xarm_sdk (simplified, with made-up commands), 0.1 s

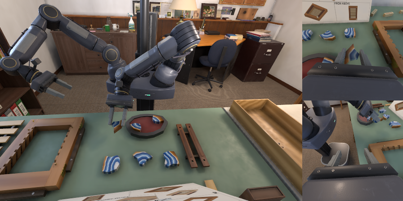R 396 -317 919, -13 82 -55, 99 16 1, 72. L 517 -24 871, 81 3 -59, 4 -100 1, 44. Base. Camera 930 161 1308, -81 -8 -59, -13 99 4
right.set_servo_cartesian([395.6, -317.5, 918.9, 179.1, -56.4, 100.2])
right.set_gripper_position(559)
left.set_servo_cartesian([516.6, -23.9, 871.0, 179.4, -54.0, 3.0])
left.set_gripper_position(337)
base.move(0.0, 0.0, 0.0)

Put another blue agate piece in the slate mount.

right.set_servo_cartesian([395.6, -317.8, 918.7, 179.1, -56.4, 100.2])
left.set_servo_cartesian([497.9, 24.2, 871.0, 179.5, -54.0, -2.5])
left.set_gripper_position(261)
